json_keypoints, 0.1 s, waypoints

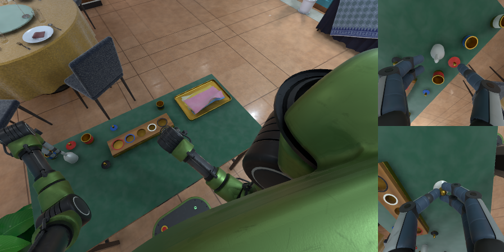R 415 -132 126, 0 -1 -100, -98 21 0, 0, tips 0 -9 144, 12 9 147, -12 4 145. L 690 356 158, 0 0 -100, 89 45 0, 65, tips 0 41 146, 12 -41 146, -12 -40 147. Base. Head -32 60. Camera 91 -32 902, 42 -27 -87, -53 -85 0
{"right": {"points": [415.0, -131.2, 246.4, 424.8, -134.0, 126.5, 405.2, -129.9, 126.4], "thumb": [0.0, -9.3, 144.5], "index": [11.5, 9.5, 146.8], "middle": [-11.5, 3.6, 144.8]}, "left": {"points": [690.2, 356.8, 277.9, 727.9, 375.3, 157.8, 652.1, 337.2, 158.0], "thumb": [0.0, 41.5, 145.5], "index": [11.5, -40.6, 146.3], "middle": [-11.5, -40.4, 146.6]}, "base": [0.0, 0.0, 0.000], "head": [-0.559, 1.047]}

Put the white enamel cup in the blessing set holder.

{"right": {"points": [414.8, -133.2, 246.1, 424.7, -135.5, 126.2, 405.1, -131.6, 126.1], "thumb": [0.0, -1.3, 141.2], "index": [11.5, 0.0, 142.9], "middle": [-11.5, 0.8, 143.7]}, "left": {"points": [690.1, 355.0, 278.9, 727.9, 373.3, 158.6, 651.2, 335.7, 159.1], "thumb": [0.0, 41.7, 145.5], "index": [11.5, -41.0, 146.4], "middle": [-11.5, -40.8, 146.6]}, "base": [1.0, 42.3, 0.001], "head": [-0.557, 1.047]}
